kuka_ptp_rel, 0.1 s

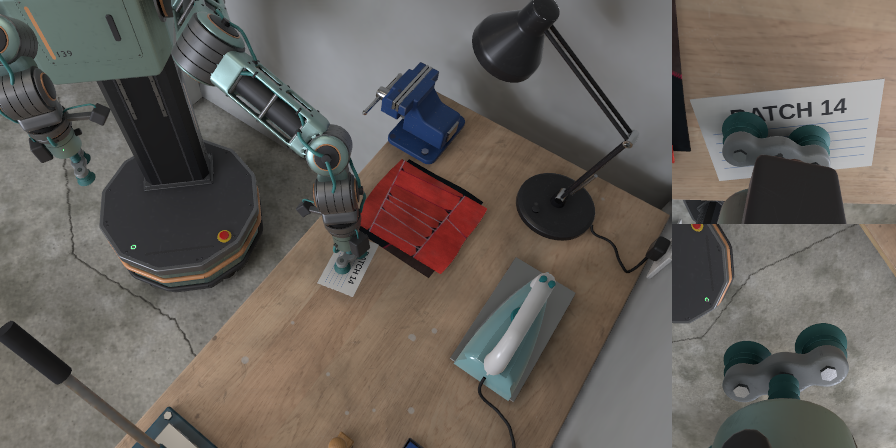R joints 138 2 62 95 52 -43 82, 486 24 222, 5 10 -99, 96 27 7, 40. L joints 113 2 -49 71 -44 -22 45, 659 494 59, 26 14 -96, 59 -81 3, 0. Torso joints 656. Camera 1135 382 1047, -50 8 -86, 14 99 1

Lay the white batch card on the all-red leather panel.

L: PTP_REL {A1 0.30, A2 1.39, A3 -1.01, A4 1.28, A5 -0.13, A6 0.82, A7 -1.57}
